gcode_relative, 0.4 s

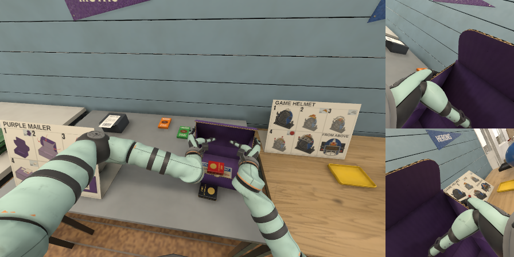R 566 -120 177, 88 43 -18, 44 -90 0, 81, tips 13 -11 103, 18 89 104, 3 89 105. L 580 38 177, 79 -58 -18, -59 -81 0, 81, tips 13 11 103, 18 -90 104, 4 -89 105. Base. Head 9 35. Camera 144 14 598, 73 13 -67, 16 -99 -2

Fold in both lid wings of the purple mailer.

T1 G91 G1 X1.8 Y1.1 Z0.0 A0.1 B0.0 C-1.6 S80.6
T1 M100 (index) 0.1 -1.1 -0.2
T2 G91 G1 X0.9 Y-1.1 Z0.0 A0.2 B-0.1 C1.4 S80.6
T2 M100 (index) 0.0 1.1 0.3
